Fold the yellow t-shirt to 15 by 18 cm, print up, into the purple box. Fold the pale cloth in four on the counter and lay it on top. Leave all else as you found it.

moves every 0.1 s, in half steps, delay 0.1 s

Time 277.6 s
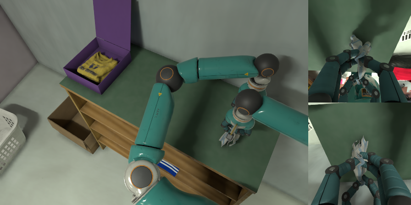C556 R562701347507599513415499553000t500494642i512507644m488505644e616651293 L572701365491599488584501446000t500506642i512492645m488493644e505660375

R507480496499502498500 L507480496
R505480496 L506482495
R503482497 L505482496
R503486497 L504484499
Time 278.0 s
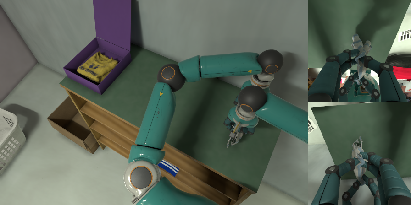C556 R563696346508599512416500554000t500494642i512507644m488505644e616649291 L574697364492599487585500447000t500506642i512492645m488493644e507656374

R503490497 L504490499e502486493
R503494497 L503496497
R502498499
L500500500499500498500
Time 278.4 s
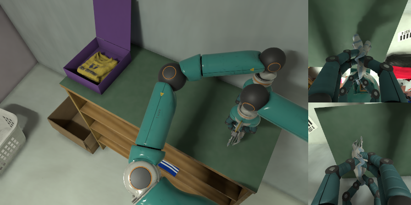C556 R564694346508599512416500554000t500494642i512507644m488505644e616648291 L574695364492599487585500447000t500506642i512492645m488493644e507654373

hold
hold
hold
hold
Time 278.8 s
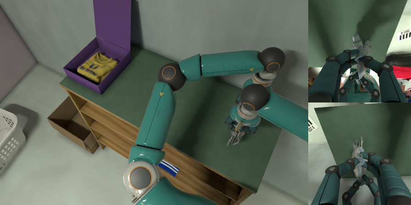C556 R564694346508599512416500554000t500494642i512507644m488505644e616648291 L574695364492599487585499447000t500506642i512492645m488493644e507654373

hold
hold
hold
hold
